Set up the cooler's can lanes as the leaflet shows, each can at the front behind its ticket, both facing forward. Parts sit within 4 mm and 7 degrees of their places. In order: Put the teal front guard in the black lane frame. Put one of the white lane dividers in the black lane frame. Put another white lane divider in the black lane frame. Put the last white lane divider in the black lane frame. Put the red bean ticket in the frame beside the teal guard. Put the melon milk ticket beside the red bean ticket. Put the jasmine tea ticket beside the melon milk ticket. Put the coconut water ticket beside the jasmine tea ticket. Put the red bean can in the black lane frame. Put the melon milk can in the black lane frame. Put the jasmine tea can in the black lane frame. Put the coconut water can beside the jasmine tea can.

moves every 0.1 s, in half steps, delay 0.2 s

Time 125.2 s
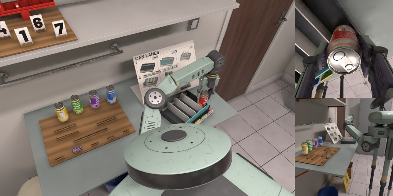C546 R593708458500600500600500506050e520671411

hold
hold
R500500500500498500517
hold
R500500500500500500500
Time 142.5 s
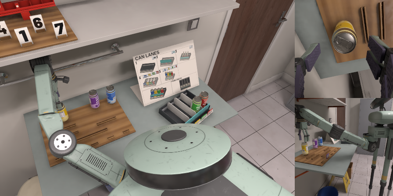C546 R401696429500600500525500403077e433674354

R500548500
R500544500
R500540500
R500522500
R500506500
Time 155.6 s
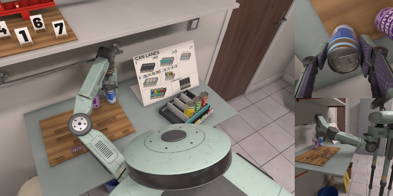C546 R462709463500600501400500495050e443681380

hold
R500484500
R503466499499498502500
R511448494499490502500
R523440485500480500500
R541446473500472500500
R558458462500466500500
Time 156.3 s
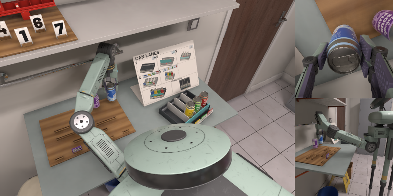C546 R463702462499600500401499490050e445678381

R565468459500462500500
R565476461500462500500
R563482464499462497500
R562486468499462497500
R560490472498462499500
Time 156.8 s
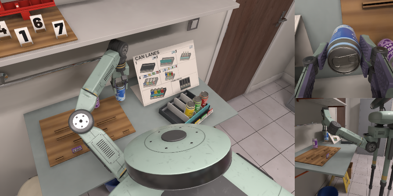C546 R478692452498600501409499458050e447670377

R560492474500464500500
R561494476501464498500
R560494478501462498500
R559496480498462499500
R559496482498462499500e514494514
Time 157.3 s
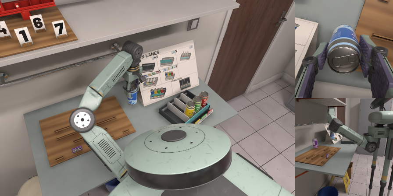C546 R495690445499600501429500430050e449664375

R559498482501464498500e513498516
R558500484501464498500e514502518
R560500483500462500500e517502522
R560500485500462500500e520496521
R560500485500462500500e521500523
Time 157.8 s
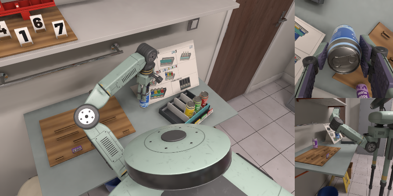C546 R511690440499600500458500409050e453662378

R560500483499462497500e523500524
R562502483499462497500e525496523
R562502485500464500500e528500528
R566500485500464500500e531502531
R569502484500462500500e534506535
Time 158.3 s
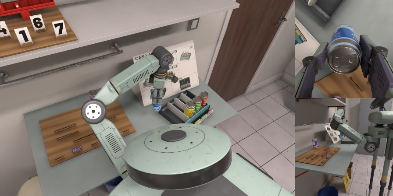C546 R527691435500600500492500400050e459661384

R571502483500462500500e537504532
R574504481500464500500e543506534
R581504480501462498500e550500532
R583506481501464498500e552506537
R569508484500472500500e546504531
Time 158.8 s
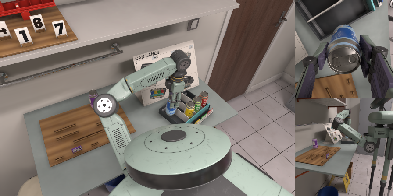C546 R547692431499600500527500404050e469662393

R552510488500480500500
R526506493
hold
R500498500
hold
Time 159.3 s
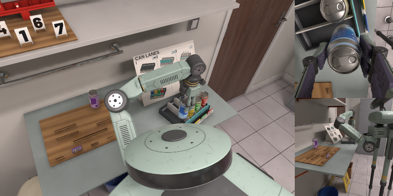C546 R560694427499600500544500410050e480662399

R500500500
R502514501499498502500
R501532503497498503500
R502544501
R500550500499500502500
R500544500
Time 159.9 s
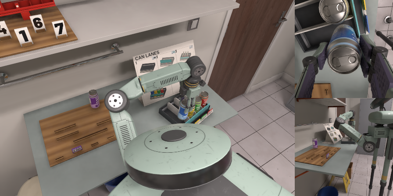C546 R561697428498600499545500411050e480663400

R500538500
R500526500
R500516500
R500506500
hold
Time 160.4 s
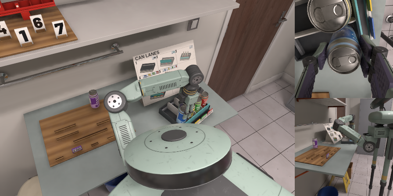C546 R561709428498600499545500411050e478667402

hold
R500500500500500500517
hold
R500498500
hold
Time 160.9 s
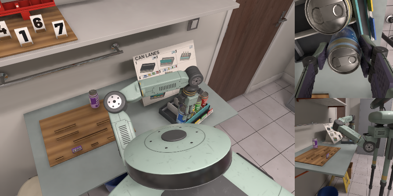C546 R561710428498600499545500411052e478668402

hold
hold
hold
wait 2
R500486500
R500470500
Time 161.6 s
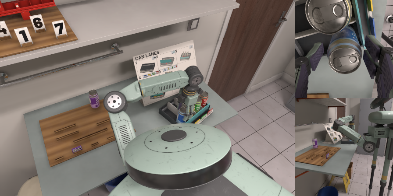C546 R561710428498600499545500411067e478668402

R500462500
R501462498
R501458498
R503454499
R507456492
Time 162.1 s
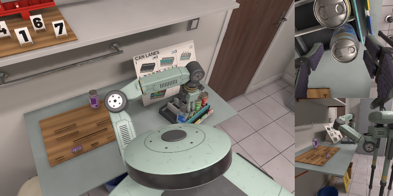C546 R561702428498600499545500411067e479665401

R514464486500500500540e519498505
R520480482500500500540e520504510
R520490482500500500540
R514496486500500500539
hold
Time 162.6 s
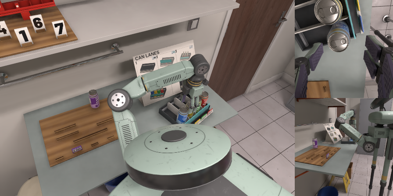C546 R563692425498600499545500411072e484662400

hold
hold
hold
hold
hold
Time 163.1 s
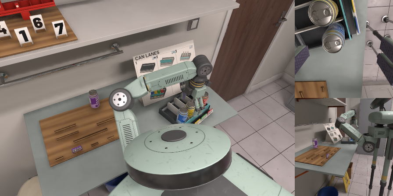C546 R565692423498600499545500411110e485662400

hold
hold
hold
hold
hold
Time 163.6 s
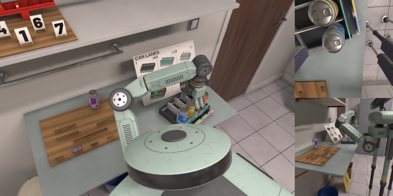C546 R565692423498600499545500411111e485662400

hold
hold
hold
hold
hold
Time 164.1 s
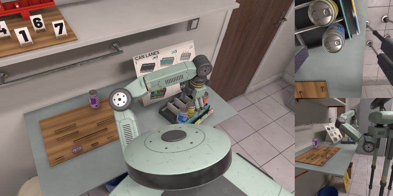C546 R565692423498600499545500411111e485662400

done
